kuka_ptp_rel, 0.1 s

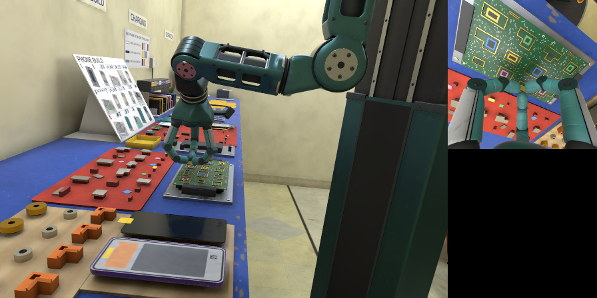R joints 30 -6 101 -39 -91 -98, 280 -195 43, 0 1 -100, 41 91 1, 10, tips 0 -13 136, 12 7 136, -12 7 136. Torso joints 813. Base. Camera 474 456 262, -38 -89 -25, -93 37 9

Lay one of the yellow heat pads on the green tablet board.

PTP_REL {A1 2.71, A2 -0.89, A3 0.49, A4 0.33, A5 2.02, A6 -1.84}
GRIP(8.2)
